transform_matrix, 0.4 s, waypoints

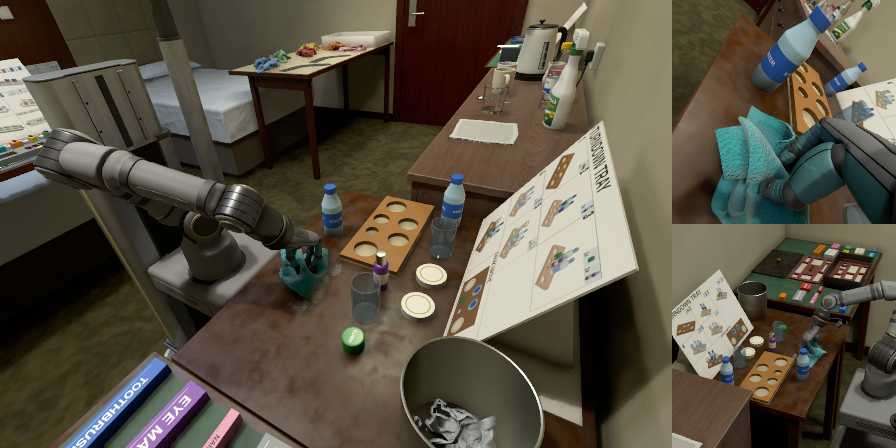R 359 11 18, 0 -2 -100, 49 87 -1, 5, tips 15 19 105, 18 38 104, 4 37 104. Base. Camera 687 -379 481, -44 69 -58, 86 50 -7
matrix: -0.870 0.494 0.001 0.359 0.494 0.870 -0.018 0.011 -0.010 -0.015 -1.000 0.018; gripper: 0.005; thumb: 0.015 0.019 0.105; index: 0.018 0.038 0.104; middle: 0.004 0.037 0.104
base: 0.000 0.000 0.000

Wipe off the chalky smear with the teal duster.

matrix: -0.870 0.493 0.002 0.396 0.493 0.870 -0.007 0.050 -0.006 -0.005 -1.000 0.015; gripper: 0.000; thumb: 0.015 0.047 0.095; index: 0.015 0.023 0.097; middle: 0.004 0.030 0.100
